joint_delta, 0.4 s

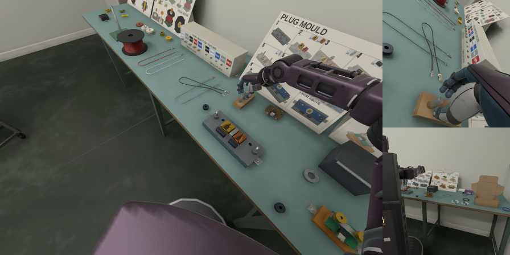R joints 94 22 -107 73 95 -39 4, 612 4 72, 0 0 -100, 68 73 0, 25, tips 13 21 105, 20 58 106, 5 58 105, -8 34 56, -18 33 50. Torso joints 591. Base. Camera 116 26 499, 50 22 -84, 40 -92 0

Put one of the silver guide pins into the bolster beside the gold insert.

R482496499491491512498499t500500500i500500500m500500500r500500501l499500500 B500500500
